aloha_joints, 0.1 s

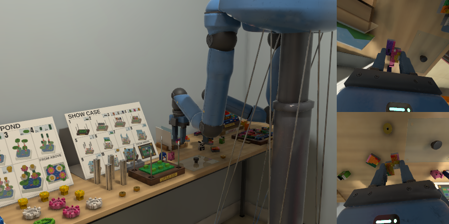R joints -37 -4 116 0 -113 27, 337 -22 87, 0 0 -100, -17 98 0, 39. L joints -19 4 108 0 -112 114, 430 95 89, 0 0 -100, -100 -9 0, 39. Torso joints 661. Base. Camera -807 1337 603, 71 -67 -21, -69 -73 0
[-0.335, 0.068, 1.892, -0.003, -1.958, 1.996, 0.41, -0.644, -0.062, 2.032, 0.000, -1.968, 0.468, 0.41, 0.661, 0.000, 0.000, 0.000]

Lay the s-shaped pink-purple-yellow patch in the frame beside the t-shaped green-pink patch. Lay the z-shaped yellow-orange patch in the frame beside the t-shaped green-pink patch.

[-0.339, 0.069, 1.891, -0.005, -1.958, 1.998, 0.33, -0.641, -0.065, 2.034, 0.001, -1.967, 0.466, 0.31, 0.661, 0.000, -0.003, 0.000]
